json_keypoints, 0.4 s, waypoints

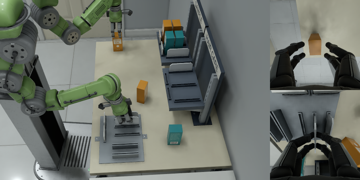R 406 -140 78, 26 3 -97, -12 99 0, 0, tips 18 -6 146, 18 7 146, -18 7 146, -18 -6 145. L 302 404 135, 0 0 -100, 7 -100 0, 57, tips 18 37 147, 18 -37 146, -18 -37 146, -18 36 147. Base. Camera 501 -847 1158, -5 63 -78, 100 7 -1
{"right": {"points": [375.2, -143.9, 194.1, 407.1, -150.3, 78.1, 404.6, -130.5, 78.1], "thumb": [18.2, -5.6, 145.6], "index": [18.4, 7.3, 145.8], "middle": [-18.4, 6.6, 145.6], "ring": [-18.4, -6.4, 145.4]}, "left": {"points": [301.5, 404.3, 255.3, 304.7, 365.7, 135.3, 298.9, 442.9, 135.3], "thumb": [18.5, 36.7, 146.5], "index": [18.4, -36.8, 146.1], "middle": [-18.4, -37.0, 146.5], "ring": [-18.4, 36.4, 146.9]}, "base": [0.0, 0.0, 0.000]}

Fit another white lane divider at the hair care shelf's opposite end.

{"right": {"points": [418.4, -128.6, 271.4, 450.4, -134.6, 155.4, 447.7, -113.9, 155.5], "thumb": [18.2, 24.9, 123.7], "index": [18.4, -34.4, 112.5], "middle": [-18.4, -34.7, 112.5], "ring": [-18.4, 34.5, 112.4]}, "left": {"points": [302.0, 405.0, 254.9, 305.1, 366.8, 134.8, 299.0, 443.5, 134.9], "thumb": [18.4, 36.6, 146.5], "index": [18.4, -36.2, 146.8], "middle": [-18.4, -36.9, 147.0], "ring": [-18.4, 36.7, 146.9]}, "base": [-0.3, -0.2, 0.000]}
